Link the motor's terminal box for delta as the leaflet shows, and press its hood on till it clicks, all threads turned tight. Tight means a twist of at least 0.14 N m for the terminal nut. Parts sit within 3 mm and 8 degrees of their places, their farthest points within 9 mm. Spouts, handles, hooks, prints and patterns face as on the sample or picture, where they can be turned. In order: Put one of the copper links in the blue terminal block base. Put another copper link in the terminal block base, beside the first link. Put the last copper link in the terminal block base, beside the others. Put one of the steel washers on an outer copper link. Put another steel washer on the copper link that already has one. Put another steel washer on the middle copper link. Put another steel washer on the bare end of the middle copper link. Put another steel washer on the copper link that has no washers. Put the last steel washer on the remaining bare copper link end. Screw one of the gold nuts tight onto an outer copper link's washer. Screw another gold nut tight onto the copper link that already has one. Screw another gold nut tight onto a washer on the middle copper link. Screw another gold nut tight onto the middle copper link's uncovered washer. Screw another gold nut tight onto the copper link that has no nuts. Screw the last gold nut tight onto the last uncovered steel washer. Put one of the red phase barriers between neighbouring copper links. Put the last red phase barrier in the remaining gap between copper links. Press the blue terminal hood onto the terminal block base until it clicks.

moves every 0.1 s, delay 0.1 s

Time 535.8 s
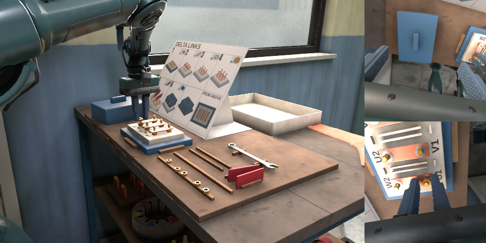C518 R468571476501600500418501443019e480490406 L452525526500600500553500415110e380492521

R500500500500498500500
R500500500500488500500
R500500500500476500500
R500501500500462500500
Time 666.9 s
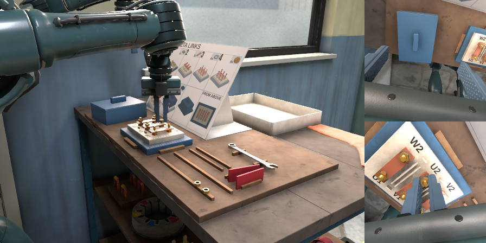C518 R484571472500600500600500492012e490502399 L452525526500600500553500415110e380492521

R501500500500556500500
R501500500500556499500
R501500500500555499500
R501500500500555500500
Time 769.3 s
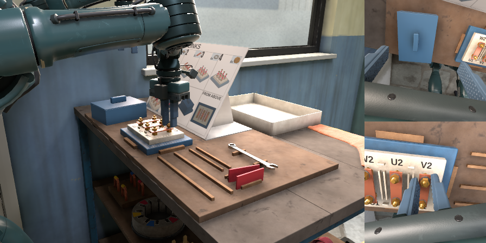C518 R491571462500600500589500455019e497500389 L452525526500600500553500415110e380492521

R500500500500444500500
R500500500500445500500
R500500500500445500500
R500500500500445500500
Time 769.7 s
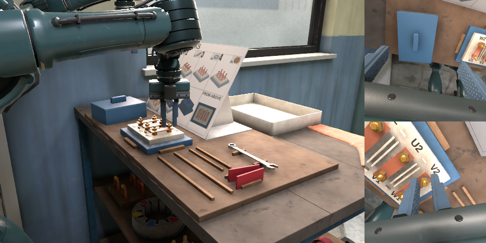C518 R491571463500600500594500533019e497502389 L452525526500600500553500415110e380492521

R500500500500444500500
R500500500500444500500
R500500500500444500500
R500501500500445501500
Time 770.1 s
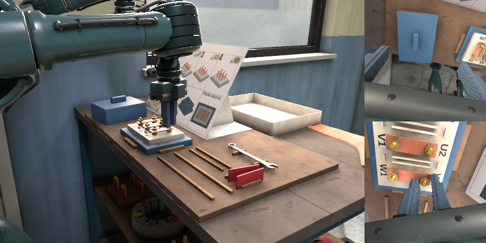C518 R491571463500600500541500591019e497504388 L452525526500600500553500415110e380492521

R500500500500445501500e500500500
R500500500500444500500
R499500500500444500500
R499500500500446500500
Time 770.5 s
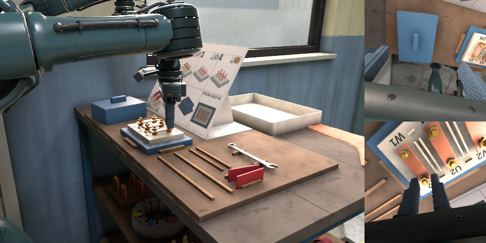C518 R491571462500600500463500593019e498505388 L452525526500600500553500415110e380492521

R500500500500456500500
R500500500500468500500
R500500500500482500500
hold
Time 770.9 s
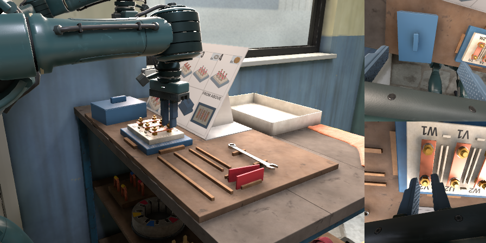C518 R490571463500600500418500557019e498506388 L452525526500600500553500415110e380492521

hold
R500500500500500500489
hold
hold
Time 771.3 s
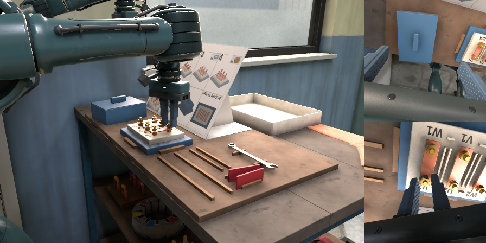C518 R490571462500600500417500555014e498506388 L452525526500600500553500415110e380492521

hold
hold
R500500500500500500496
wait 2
R500500500500511500500
R500500500500524500500
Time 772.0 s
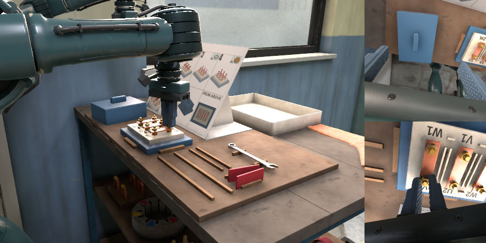C518 R490571462500600500420500560012e498506388 L452525526500600500553500415110e380492521

R500500500500539500500
R500500500500549500500
R500500500500554500500
R500500500500556500500
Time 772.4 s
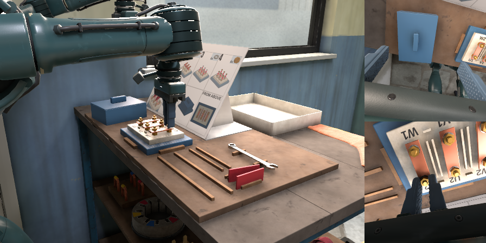C518 R491571462500600500473500596012e498505388 L452525526500600500553500415110e380492521

R500500500500556500500e499494502
R500500500500556500500
R500500501500555500500
R500500501500555500500
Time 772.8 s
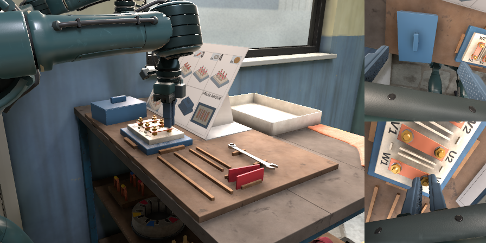C518 R490571462500600500551500586012e497503388 L452525526500600500553500415110e380492521

R500500501500556500500
R501500501500556500500
R501500501500555500500
R501500501500555500500
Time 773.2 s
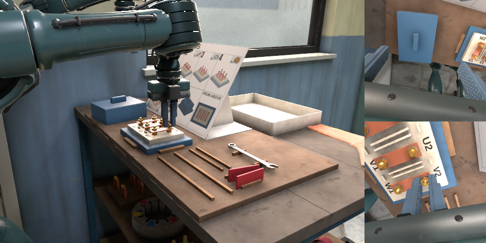C518 R490571462500600500597500523012e497502389 L452525526500600500553500415110e380492521

R501500501500555500500e499494500
R501500501500556499500
R501500501500555499500
R501500501500556499500
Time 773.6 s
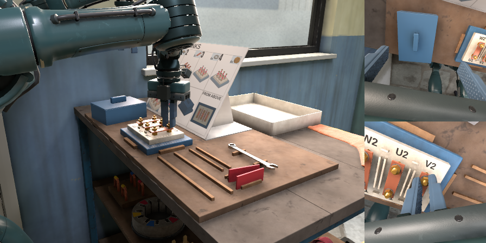C518 R490571462499600500584500446012e497500389 L452525526500600500553500415110e380492521

R502500501500556499500
R502500501500555499500
R502500501500555499500e497492502
R502500501500556499500
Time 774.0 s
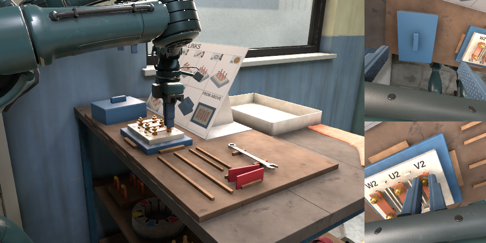C518 R490571462499600500519500402012e496498390 L451525526500600500553500415110e380492521

R502500501500556499500
R502500501500556499500
R502500500500556499500
R502500500500554500500
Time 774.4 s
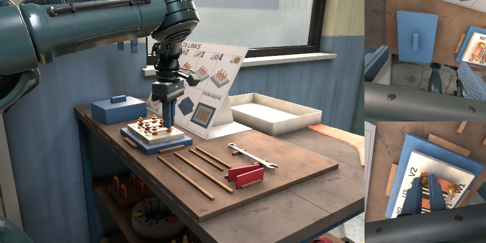C518 R490571462500600500443499418012e495495391 L452525526500600500553500415110e380492521

R502500500500545500500
R502500500500533499510
R502500500500518499507
hold
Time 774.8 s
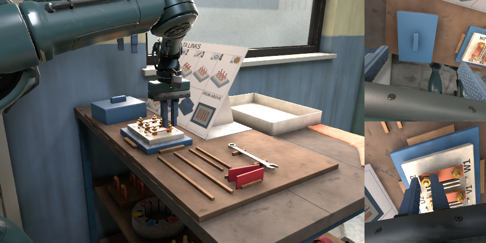C518 R491571462500600500410500456019e494494391 L452525526500600500553500415110e380492521

hold
R500500500500498501500
R500500500500488501500
R500500500500477500500
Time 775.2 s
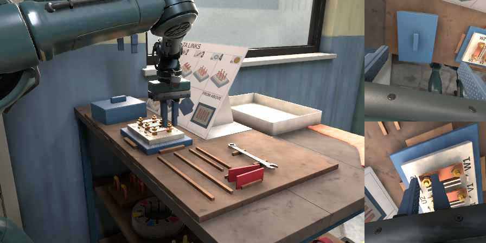C518 R491571463499600500413499450019e494494391 L452525526500600500553500415110e380492521

R500500500500462500500
R500500500500451500500
R500500500500445500500
R499501500500445500500
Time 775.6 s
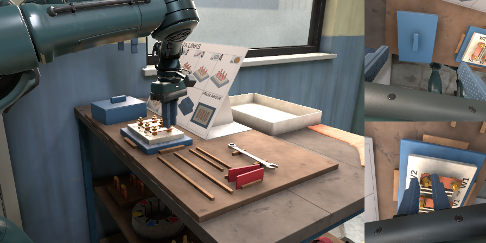C518 R491571463500600500451500413019e495496390 L452525526500600500553500415110e380492521

R500500500500444500500
R500500500500445500500e501502499
R500500500500444500500
R499500500500444500500
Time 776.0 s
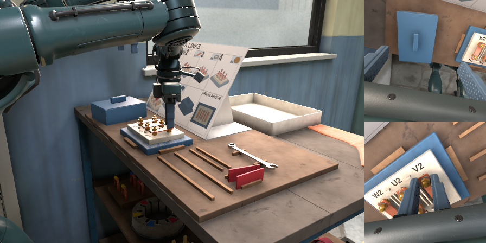C518 R491571462500600500529500404019e496498390 L452525526500600500553500415110e380492521

R500500500500444501500
R500500500500445500500
R500500500500445500500
R500500500500445500500
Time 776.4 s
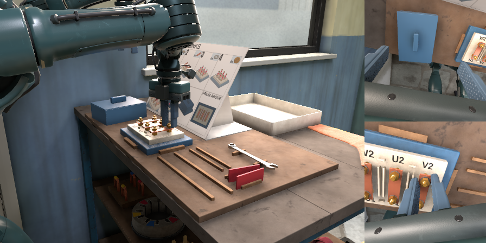C518 R490571463500600500594500465019e497501389 L452525526500600500553500415110e380492521

R501500500500445500500
R500501500500445501500
R500500500500444501500
R500500500500444500500
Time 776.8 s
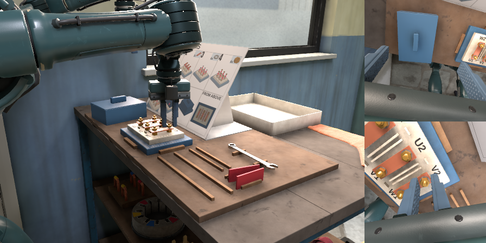C518 R491571463499600500591501543019e497503389 L452525526500600500553500415110e380492521

R500500500500444500500
R499500500500444500500
R500500500500444500500
R500500500500444500500e500500500
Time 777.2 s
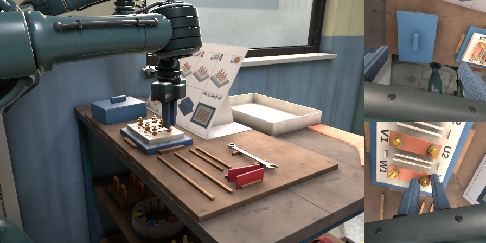C518 R491571462500600500531500595019e497504389 L452525526500600500553500415110e380492521

R500500500500445501500
R500500500500444501500
R500500500500444500500
R500500500500447500500
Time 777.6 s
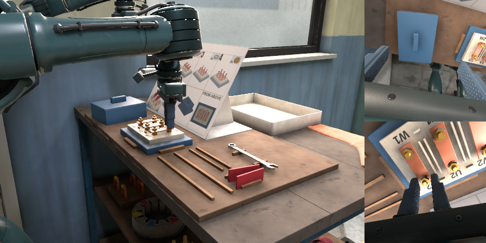C518 R491571462500600500454500589019e498505388 L452525526500600500553500415110e380492521

R500500500500455500500
R500500500500467500500
R500500500500482500500
hold
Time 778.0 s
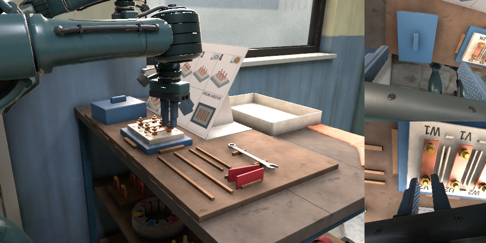C518 R491571462500600500417500556019e498506388 L452525526500600500553500415110e380492521

hold
R500500500500500500489
hold
hold
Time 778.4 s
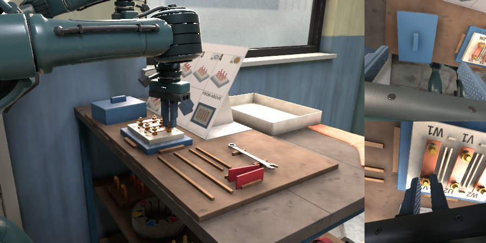C518 R491571463500600500417500555013e498506388 L452525526500600500553500415110e380492521

R500500500
hold
R500500500500501500495
R500500500500501500504
R500500500500500500500
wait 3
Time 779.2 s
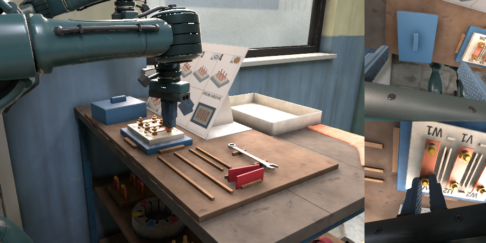C518 R491571463500600500417500556013e498506388 L452525526500600500553500415110e380492521

R500500500500511500500
R500500500500524500500
R500500500500539500500
R500500500500549500500e499494502
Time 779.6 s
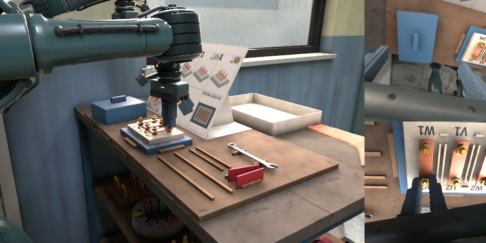C518 R491571463500600500439500579013e498506388 L452525526500600500553500415110e380492521

R500500500500554500500
R500500500500555500500
R500500500500555500500
R500500500499556500500
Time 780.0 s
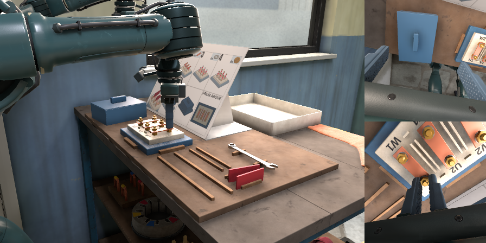C518 R491571462500600500513500599013e498504388 L452525526500600500553500415110e380493521

R500500501499555500500
R500500501500556500500
R500500501500556500500
R500500501500556500500
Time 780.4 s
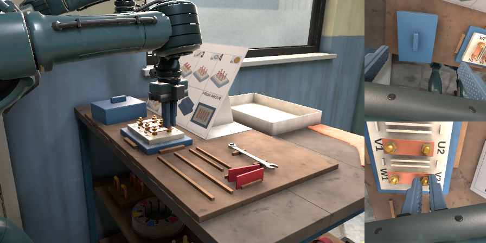C518 R490571462500600500581501559013e497503389 L452525526500600500553500415110e380493521

R500500501500556500500
R501500501500556499500
R501500502500556499500
R501500502500555499500
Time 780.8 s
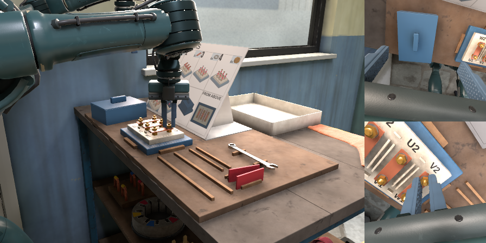C518 R490571462499600499599501483013e497502389 L452525526500600500553500415110e380493521

R501500502501556499500e499492500
R502500501500555499500
R502500501500556499500
R502500501500555499500
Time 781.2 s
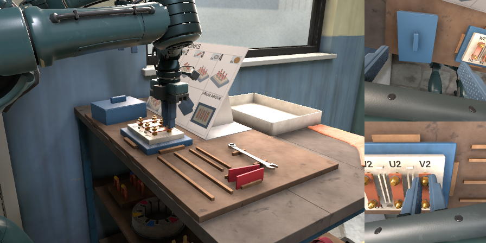C518 R490571462499600500556501417013e496499389 L451525526500600500553500415110e380492521

R502500501500557499500
R502500501500557499500
R502500501500555499500
R502500501500556499500
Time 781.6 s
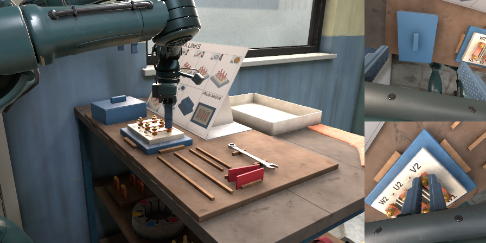C518 R490571462499600500480500402013e496497390 L452525526500600500553500415110e380492521

R502500500500556499500e496489503
R502500500500554500500
R502500500500544500500
R502500500500533500510
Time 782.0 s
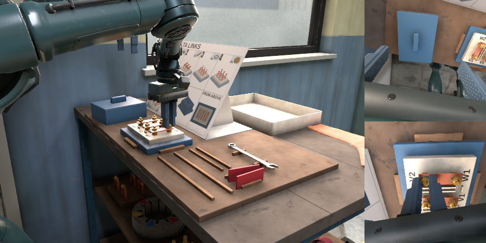C518 R490572463499600500418500442013e495494391 L451525526500600500553500415110e380492521

R502500500499518500507
hold
R500500500500501500500
R499500500500498500500
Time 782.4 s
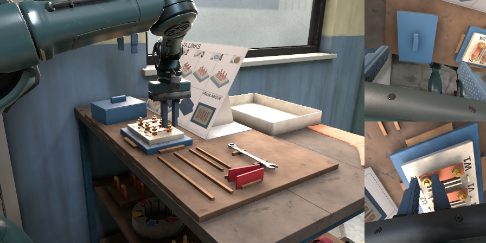C518 R491572463500600500410500456020e494493391 L452525526500600500553500415110e380492521

R500500500500488500500
R500500500500476500500
R500500500500462500500
R500500500500451500500
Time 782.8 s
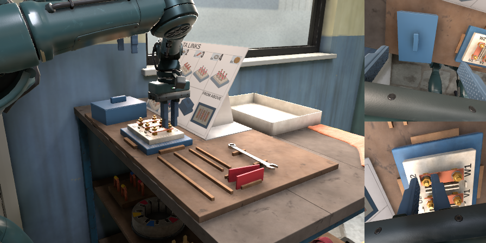C518 R491572463500600500428500430020e495495391 L452525526500600500553500415110e380492521

R500500500500446500500
R500500499500445500500
R500500500500444500500
R500500500500444500500
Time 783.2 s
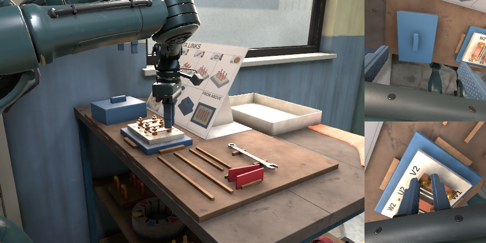C518 R491571462500600500500500400020e496498390 L452525526500600500553500415110e380492521

R500501500500444500500
R500501500500444500500
R500500500500444500500
R500500500500445501500
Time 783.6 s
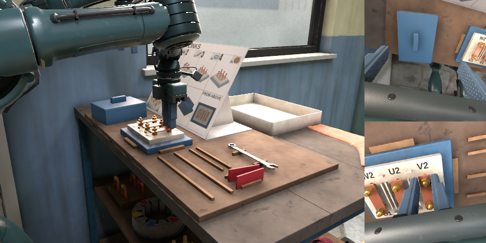C518 R491572463500600500565500424020e496500390 L452525526500600500553500415110e380492521

R500500500500444501500
R500500500500445500500
R500500500500445500500
R499500500500445500500
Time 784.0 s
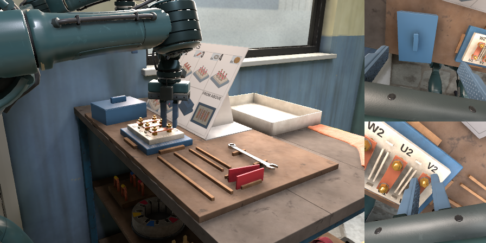C518 R491572462500600500600500494020e497502389 L452525526500600500553500415110e380492521

R500500500500445500500e500499499
R500500500500444500500
R500500500500444500500
R500500500500445501500
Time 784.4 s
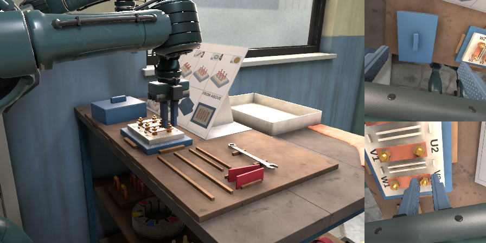C518 R491572463500600500567500575020e497503389 L452525526500600500553500415110e380492521

R500500500500444501500
R500500500500444500500
R500501500500444500500
R500500500500444500500
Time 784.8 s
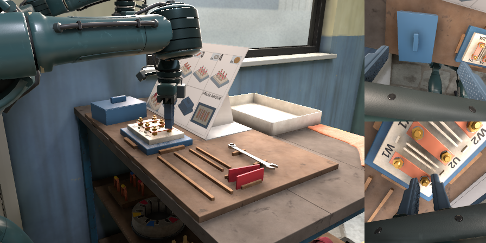C518 R491572462500600500492500600020e497505389 L452525526500600500553500415110e380492521

R500500500500445500500
R500500500500447500500
R500500500500456500500
R500500500500467500500
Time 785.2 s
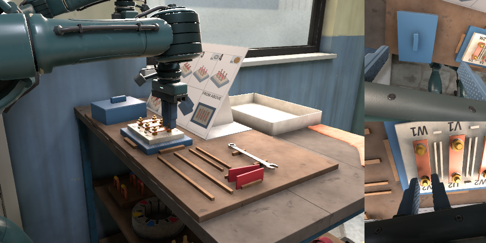C518 R491572462500600500427500568020e498506388 L452525526500600500553500415110e380492521

R500500500500483500500
R500500500500494500500
hold
R500500500500500500480
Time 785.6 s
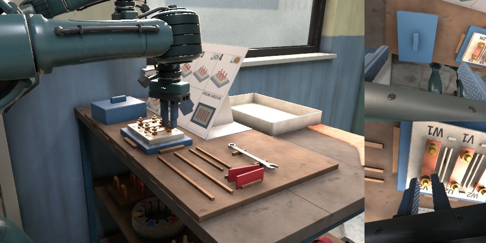C518 R491572462500600500417500556020e498506388 L452525526500600500553500415110e380492521

hold
hold
R500500500
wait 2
R500500500500510500500
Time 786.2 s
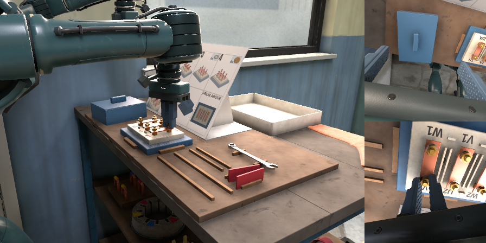C518 R491572463500600500417500556013e498506388 L452525526500600500553500415110e380492521

R500500500500521500500
R500500500500535500500
R500500500500544500500e499494502
R500500500500549500500
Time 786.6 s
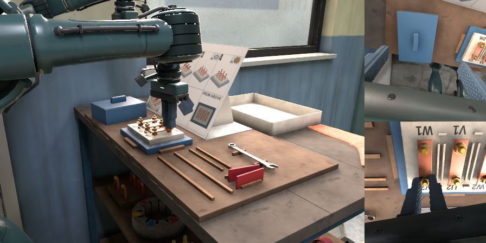C518 R491572462500600500443500582013e498505388 L452525526500600500553500415110e380492521

R500500500500551500500
R500500500500551500500
R500500500500551500500
R500500501500551500500
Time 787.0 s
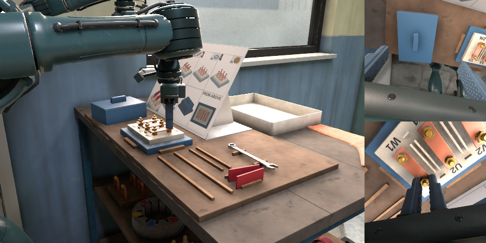C518 R491572462500600500503500600013e498504388 L452525526500600500553500415110e380492521

R500500501500551500500
R500500501500551500500
R500500501500551500500
R500500501500551500500
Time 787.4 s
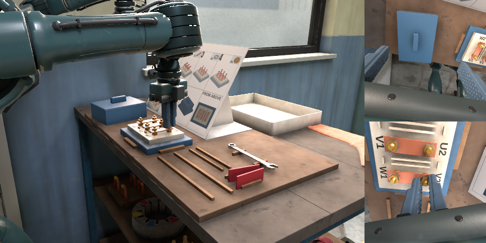C518 R491572462500600500569500572013e497504388 L452525526500600500553500415110e380492521

R500500501500551500500
R501500501500551500500
R501500501500551500500e498493502
R501500501500551500500
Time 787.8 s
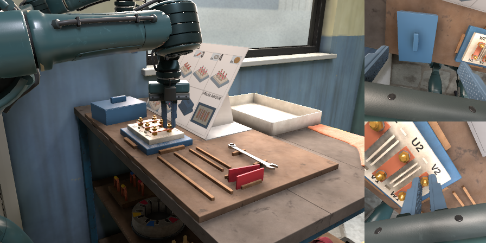C518 R490572462500600500600500506013e497503389 L452525526500600500553500415110e380492521

R501500501501549500500
R501500501501539500500
R501500501501528500500
R502500501501523500500
